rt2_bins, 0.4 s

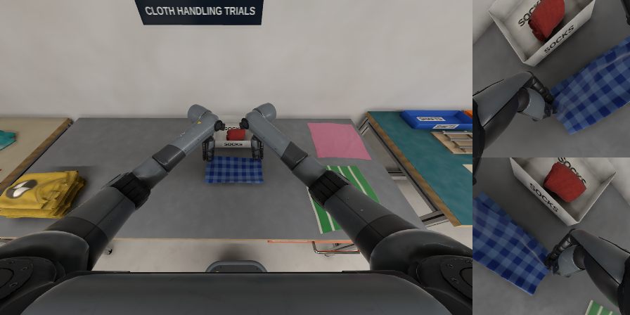R 590 -94 869, -63 -3 -78, 78 4 -63, 0, tips 14 46 122, 24 48 124, 6 52 127, -13 48 121. L 585 123 867, -62 1 -79, -79 1 62, 0, tips 16 -42 123, 24 -51 125, 6 -47 124, -13 -47 121. Base. Head 0 52. Camera 126 0 1461, 62 0 -79, 0 -100 0

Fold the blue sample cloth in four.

0 139 127 112 128 134 128 255 128 128 128 128 128 128 128 128 128 128 128 128 142 127 112 128 136 131 255 128 128 128 128 128 128 128 128 128 128 128 128 128 128 128 128 128
